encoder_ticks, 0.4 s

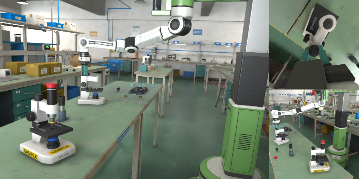R joints 26 68 -69 55 60 -93 150, 1002 -76 224, 0 0 -100, -81 59 0, 31. Torso joints 570. Base. Camera 238 1371 422, 25 -95 -19, -97 -26 5
2340,2825,1266,2668,2733,985,3752,31,570,0,0,2048

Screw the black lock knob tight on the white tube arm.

2340,2824,1267,2669,2731,986,3757,46,570,0,0,2048
